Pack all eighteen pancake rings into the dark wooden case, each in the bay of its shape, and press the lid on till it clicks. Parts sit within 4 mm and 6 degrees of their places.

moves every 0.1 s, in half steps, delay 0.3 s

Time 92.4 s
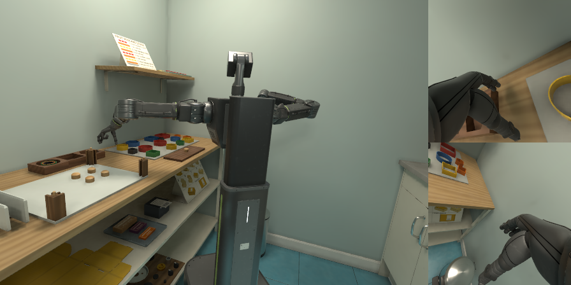C513 R569545645500600500469500595081t513490603i518589604m503590605r489590602l476588586e646516594 L350585595499600500600501498080t512508604i520413605m505413605r491466555l482467550e400526522

L526510547
hold
hold
hold
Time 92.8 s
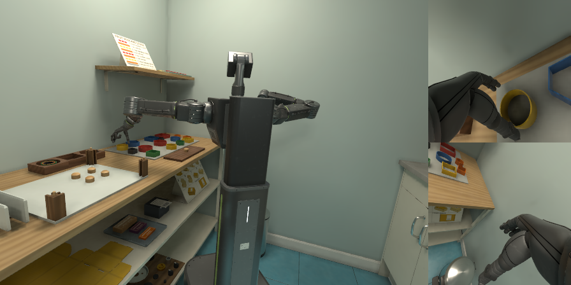C513 R569545646500600500469500595081t513490603i518589604m503590605r489590602l476588586e646516594 L357587610499600500600501498080t512508604i520413605m505413605r491466555l482467550e401524537

hold
hold
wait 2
L500500496
hold
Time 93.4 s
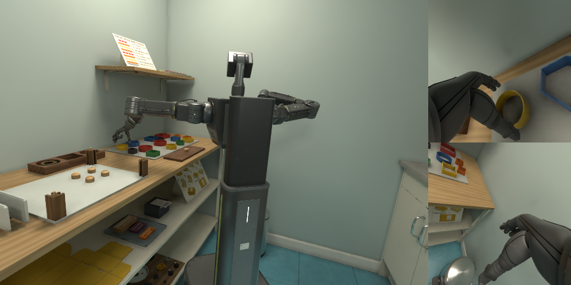C513 R569545646500600500469500595081t513490603i518589604m503590605r489590602l476588586e646516594 L357587610499600500600501498080t512508604i520413605m505413605r491466555l482467550e401524538

hold
hold
L498510501
L498520501
L498528501
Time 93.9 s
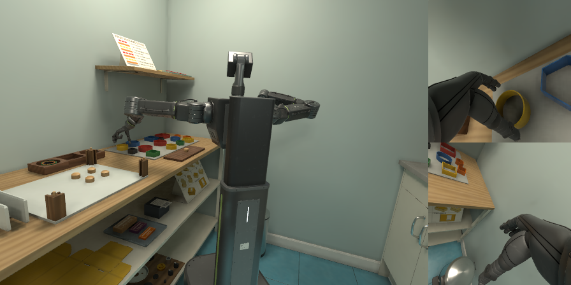C513 R569545646500600500469500595081t513490603i518589604m503590605r489590602l476588586e646516594 L357587610499600500600501498080t512508604i520413605m505413605r491466555l482467550e401524538

L500524500
L499516498
hold
hold
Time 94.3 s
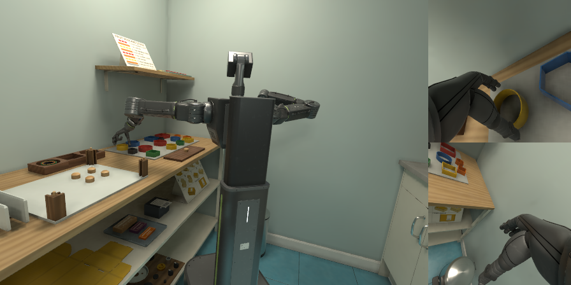C513 R569545646500600500469500595081t513490603i518589604m503590605r489590602l476588586e646516594 L357591611499600500600501498080t512508604i520413605m505413605r491466555l482467550e401526539

hold
L502498499t500495501i500505501m500504501
Lt500493501i500507501m500506501
Lm500505500
Lt500496500i500504500m500504500
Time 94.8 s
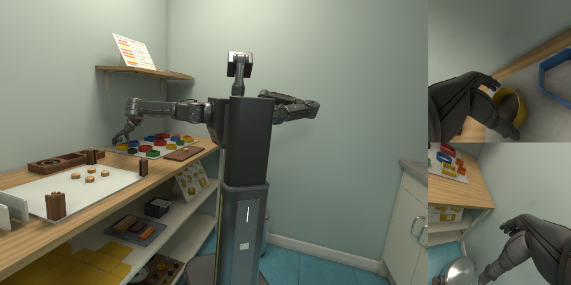C513 R569545645500600500469500595081t513490603i518589604m503590605r489590602l476588586e646516594 L357592610499600500600501498080t512507604i520414605m505414605r491466555l482467550e401526539

Lt500497500i500504500m500504500
Lt500497500m500505500
Lt500501500i500501500
Lt500499500m500500499
Lt500493501i500502500m500501500l500500499
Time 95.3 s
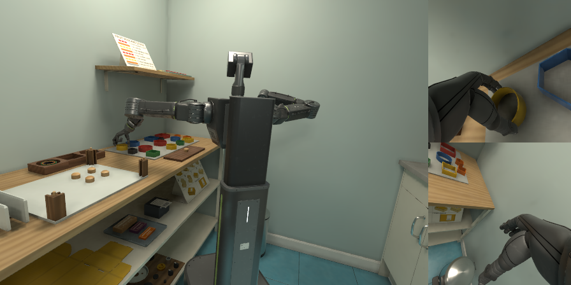C513 R569545646500600500469500595081t513490603i518589604m503590605r489590602l476588586e646516594 L357592610499600500600501498067t513501605i520422606m505421606r491466555l482467550e401526539

Lt500486501i500505501m500503500r500500497l500500498
L501496497t500485501i500506501m500506500
L501484497i499507501m500507500l501500498
L502470499t501488500r500500498l501499498
L502452499r500500498
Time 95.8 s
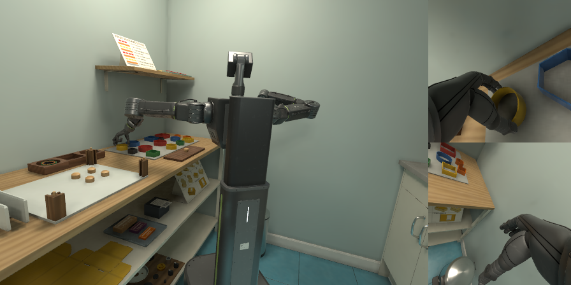C513 R569545646500600500469500595081t513490603i518589604m503590605r489590602l476588586e646516594 L357592610499600500600501498064t513499605i520422606m505421605r491466553l482467548e401526539

L502440495i499507500r500500498l500500498
L495446480
L483460457r500500498l500500498
L465472421
